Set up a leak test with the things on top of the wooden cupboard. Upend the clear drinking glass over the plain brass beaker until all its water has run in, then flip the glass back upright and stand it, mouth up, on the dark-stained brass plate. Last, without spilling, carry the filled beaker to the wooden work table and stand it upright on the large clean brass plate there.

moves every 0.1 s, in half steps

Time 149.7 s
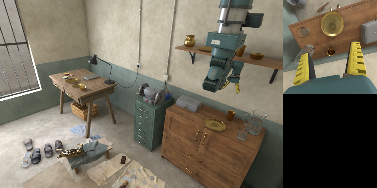C527 R703651571500600500427500568092e647616527

hold
B500495500
B500484500
B500469500
B501456500
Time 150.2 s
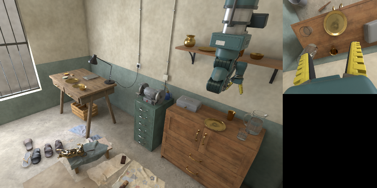C527 R710651565500600500427500568092e652616522

B501447500
B500444499
B501446499
B501453500
B500464500
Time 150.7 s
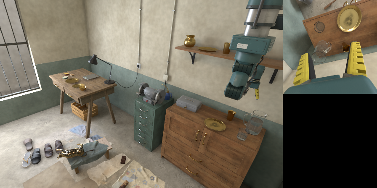C527 R732651545500600500427500568092e674616503

B500478500
hold
hold
hold
hold
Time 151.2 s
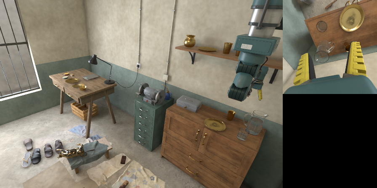C527 R734651543500600500427500568092e678616499

hold
hold
hold
R496508500498494498500
R488522500492484496500
R478538498484470492500
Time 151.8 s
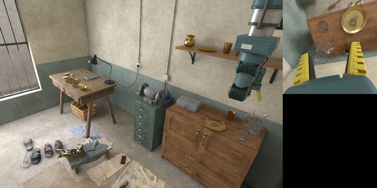C527 R732654543503600496421505562092e677617499

R468554496478456488500
R460564490472442484500
R456568482464430482500
R454566472456420480500
R454556466452412476500
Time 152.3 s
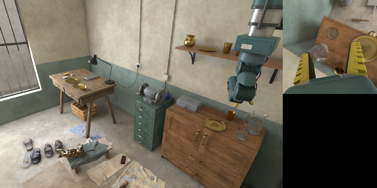C527 R721671538530591473405530496092e668623491

R460542460448408474500
R468528458444406474500
R478510462442408471500
R484494466444412470500
R488484474448420470500
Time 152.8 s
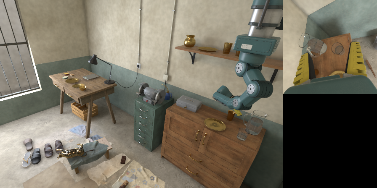C527 R713675528576561479457524413092e666625470

R492478482452432470500
R494474490460446474500
R496478492470460478500
R498484496480474484500
R498492500490488492500
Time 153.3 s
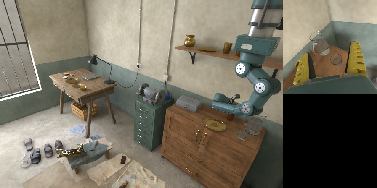C527 R712669525592540500499500400092e673625457

hold
R500500500500500500500
hold
hold
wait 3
R500502500e500506498
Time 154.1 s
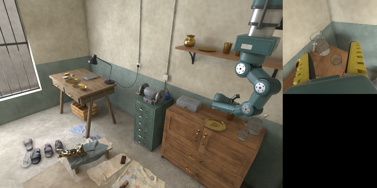C527 R712669525592540500500500400092e673626457

R500510500e500514500
R500520500e500524498
R500530500e500534500
R500540500e500542500
R500550500e500550500
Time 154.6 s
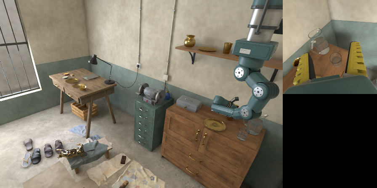C527 R712676525592540500500500400092e673633456

R500556500e500552502
R500556500e500548502
R500548500e500546500
R500546500e500544500
R500540500e500542500
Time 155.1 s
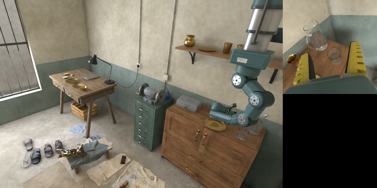C527 R712689525592539500500500400092e673647457

R500540500e500542500
R500544500e500542500
R500544500e500542500
R500540500e500542500
R500540500e500542500
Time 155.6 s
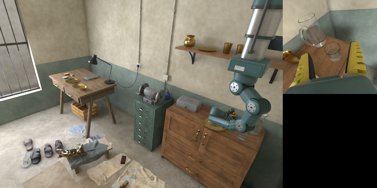C527 R712702525592540500500500400092e673658457

R500540500e500542500
R500540500e500542500
R500540500e500540500
R500538500e500538500
R500532500e500536498
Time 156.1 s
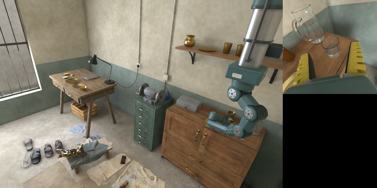C527 R712713525592540500500500400092e673670457

R500520500e500530498
R500508500
hold
hold
hold
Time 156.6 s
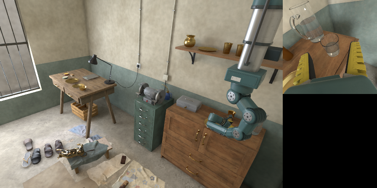C527 R712716525592540500500500400092e673673456

hold
R508518500
R516536500
R528550500500498500500
R540560500
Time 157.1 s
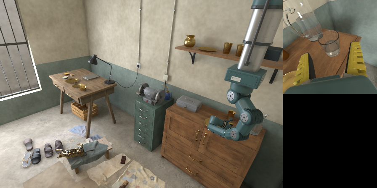C527 R717724525592539500500500400092e671676457

R552560498500498500500
R558552501
R556540500
R552530500
R546524500
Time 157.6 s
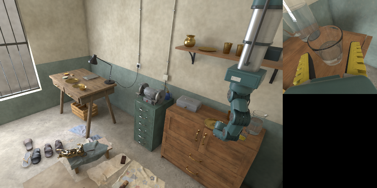C527 R731736526592539500500500400092e661681462

R538520500500498500500
R528512500
R520508498
R510504500
hold
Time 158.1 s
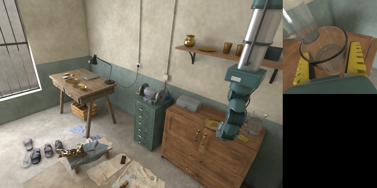C527 R738739526592539501501500400092e658683466

hold
R500500500500500500460
R500500500500500500460
R500500500500500500460
R500500500500500500460e494524486
R500500500500500500490
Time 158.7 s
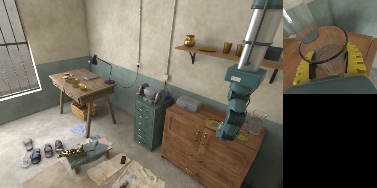C527 R738739526592539501501500400071e658683465

R500498502500500500490
R500498500500500500490
R500498500500500500490
hold
hold
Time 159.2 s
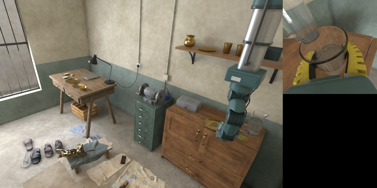C527 R738739526592539501501500400070e658684465

hold
hold
hold
hold
R500498502
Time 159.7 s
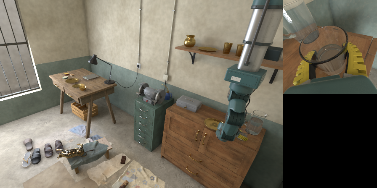C527 R738739526592539501501500400070e658684465

hold
Re496518488
hold
hold
R500486500e498504492
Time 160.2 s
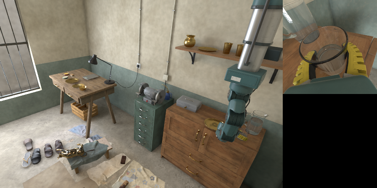C527 R738739526592539501501500400070e658685465

R498474500e496500488
R500458500e496492486
R500446502
R500440502
R500442500
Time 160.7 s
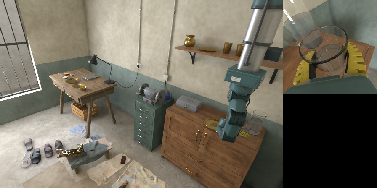C527 R737729526592540501501500400070e657683461

R500454500
R500468500
R500484500
hold
hold
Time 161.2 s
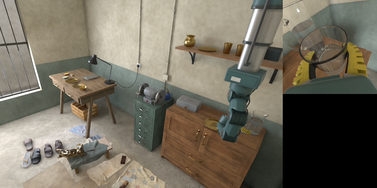C527 R737720526592539501501500400070e657681459

hold
hold
R502500500
hold
hold
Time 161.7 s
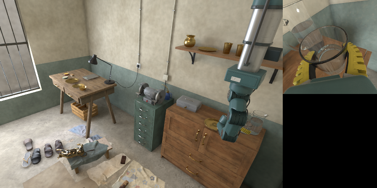C527 R738720526592539501501500400070e657681460

hold
B500504500
B500513500
B500525500
B499537500
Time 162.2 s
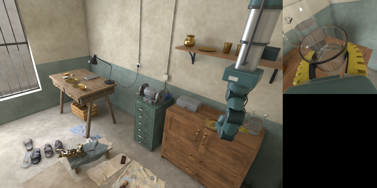C527 R734720529592539501501500400070e653681463

B499547500
B500555500
B500560500
B499562499
B499561499
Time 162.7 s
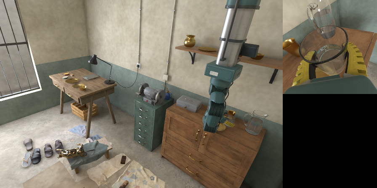C527 R711720550592539501501500400070e630681484

B499557500
B499549500
B500540500
B500529500
B499517500
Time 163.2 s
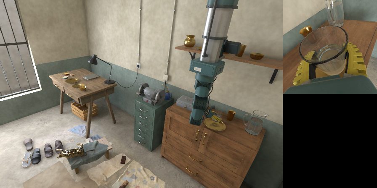C527 R692720568592539501501500400070e611681501

hold
hold
hold
hold
hold
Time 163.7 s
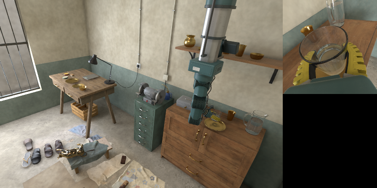C527 R692720568592539501501500400070e610681502

hold
R510494510
R522488520
R538482536502498500500
R550480548502498502500
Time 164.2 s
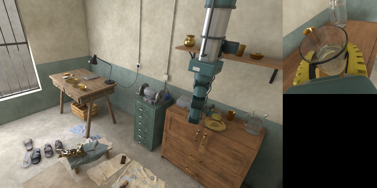C527 R696718572592539501501500400070e611682507

R557476560508496504500
R561474569514494504500
R559476569518494506500
R559476569522494508500
R557476568526494510500
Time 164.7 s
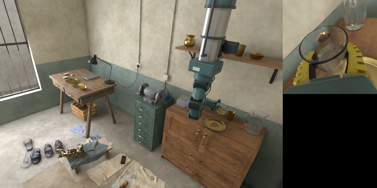C527 R713712590590543510505513401070e618684524

R555478568530492512500
R553478566530492512500
R553478564532492514500
R551480562534492514500
R550482556532494514500
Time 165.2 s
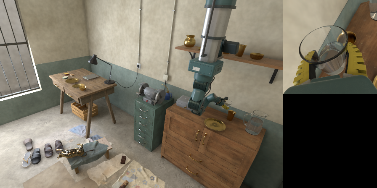C527 R728707608583548529508542409070e628682539

R542488546528494514500
R536494536524494512500
R524502522518496508500
R514506510510498504500
R506506504504498502500
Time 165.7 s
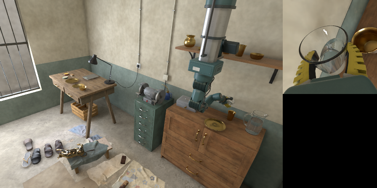C527 R737707616577549541507558419070e635679545

R502500502
hold
hold
R498502502510500506500
R498506502520500510500
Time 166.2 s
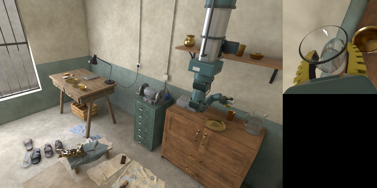C527 R737707616576549544506561421070e635679545

R500512500528500514500
R500514500536500518500
R500508500538500520500
R500502500536500518500
R502496500532500516500
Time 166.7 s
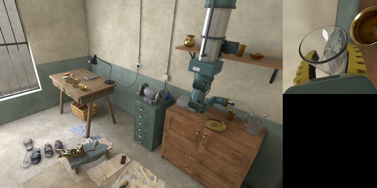C527 R737710616568544559494583445070e635680542

R502494498528500514500
R500492498522500510500
R500494498516500508500
R502494500510500506500
R502496498508500506500
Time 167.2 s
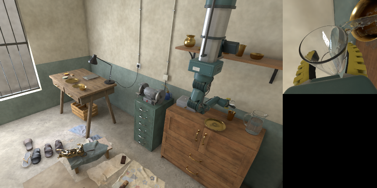C527 R737709616564538567485591462070e635680540

R500496498510500506500
R500496498510500506500
R502496498508500504500
R502496498508500504500
R500496498510500504500
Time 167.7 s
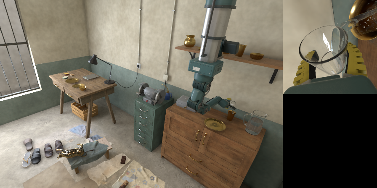C527 R737708616562536570481593470070e635680539

R500496498510500506500
R502498498510500506500
R502496498510500504500
R502496498508500504500
R502496498508500504500
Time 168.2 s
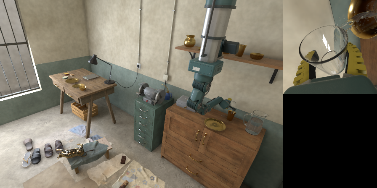C527 R737707615561532573476595478070e635680538

R502496498510500504500
R500496498510500506500
R502496498510500506500
R502494498510500504500
R502494496510500504500
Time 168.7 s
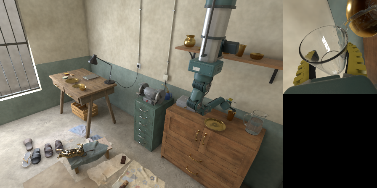C527 R738706614559528576472595487070e636681538

R502494496510500506500
R504494496512500506500
R504492494514500508500
R502490492518500510500
R504486492524500512500
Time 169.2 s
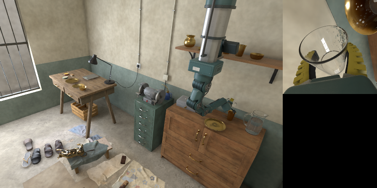C527 R738704613558522579465594500070e636682536

R506488490532500516500
R508484484540500520500
R510480478546500524500
R514474474552500526500
R516474472556500526500
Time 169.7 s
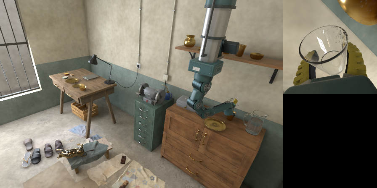C527 R741700608556501583447577535070e638686534

R514478472556500526500
R514484472556500526500
R514490474552500526500
R512494478540498520500
R508498484528500512500
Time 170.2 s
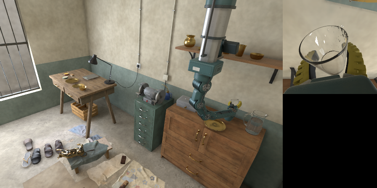C527 R745696601559476577432538563070e641689532

R504498494514500506500
R500500500504500502500
hold
hold
R498498506490500494500
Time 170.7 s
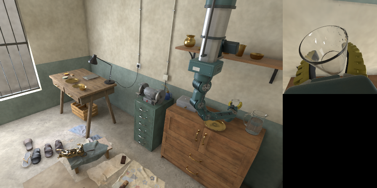C527 R745696600560473576432532566070e642689531

R492500512476500488500
R484502518460500482500
R476504518448500476500
R470508512442500471500
R466512504436500467500
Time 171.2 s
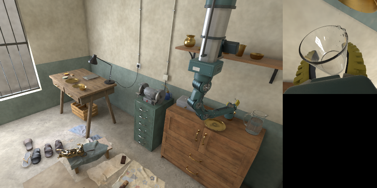C527 R740698603556493583442567545070e636688531

R460518496434500467500
R456520490434500467500
R452526482436500467500
R452528476436500467500
R452532472436500467500
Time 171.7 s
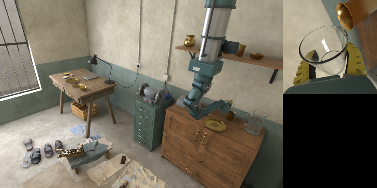C527 R729703600558523578465594498070e623686528

R452532468436500467500
R450534462436500467500
R450534460436500467500
R452534458438500467500
R454534458438500467500
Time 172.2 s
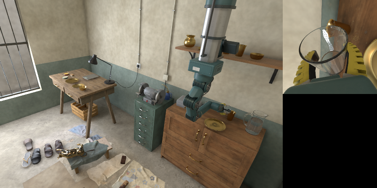C527 R714712589570546554497578438070e610684517

R454536456436500467500
R456534456436500467500
R460534458436500467500
R464532458436500467500
R464536458440502469500
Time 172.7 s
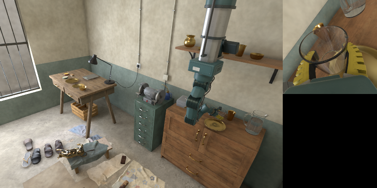C527 R702721577585546525514527405070e606685507

R464540458448502474500
R474548470468500486500
R486556484488500496500
R496552494
R498540498
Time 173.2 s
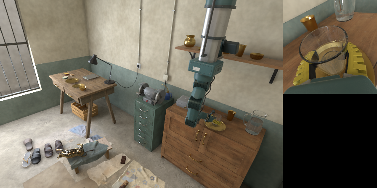C527 R696734570591539514515500401070e606688504

R500528500
R500518500
R500508500
hold
hold
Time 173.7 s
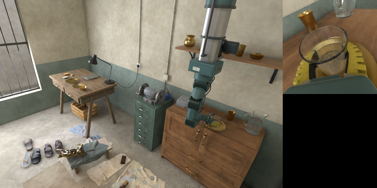C527 R696738570591539514515500401070e606689505

R500504500500500500516
Re500486504
hold
hold
hold
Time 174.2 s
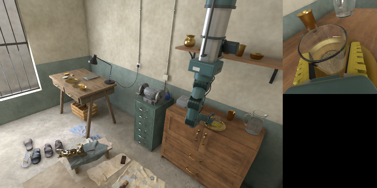C527 R696739570591539514515500401092e606688506

hold
R492496498
R482492496
R464486494
R446476494
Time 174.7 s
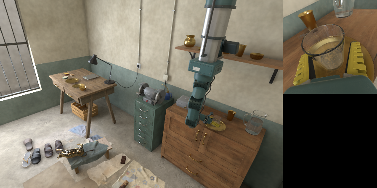C527 R692737570591539514515500401092e607687502

R438460493500500502500
R446440500500500504500
R476428514500500506500
R516426530498502510500
R550436544498504512500
